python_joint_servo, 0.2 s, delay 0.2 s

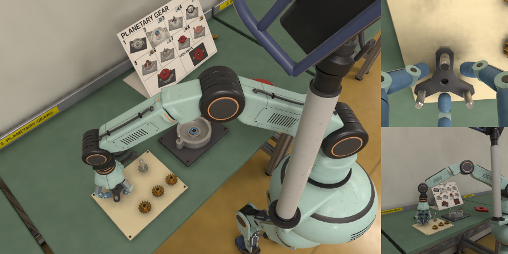R joints -63 54 64 -8 59 -90, 272 579 43, 0 0 -100, -92 38 0, 45, tips 0 -30 146, 27 15 147, -26 16 146. Torso joints 280. Base. Camera -216 601 969, 49 -31 -81, -54 -84 -1
arm.servo_j([-1.105, 0.948, 1.114, -0.139, 1.026, -1.576])
arm.gripper.move(0.045)
arm.move_thumb(0.000, -0.030, 0.146)
arm.move_index(0.027, 0.015, 0.147)
arm.move_middle(-0.026, 0.016, 0.146)
torso.move(0.280)
base.move(0.000, 0.000, 0.000)

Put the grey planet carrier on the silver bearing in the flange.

arm.servo_j([-1.105, 0.947, 1.115, -0.139, 1.024, -1.575])
arm.gripper.move(0.035)
arm.move_thumb(0.000, -0.025, 0.146)
arm.move_index(0.021, 0.013, 0.147)
arm.move_middle(-0.022, 0.014, 0.146)
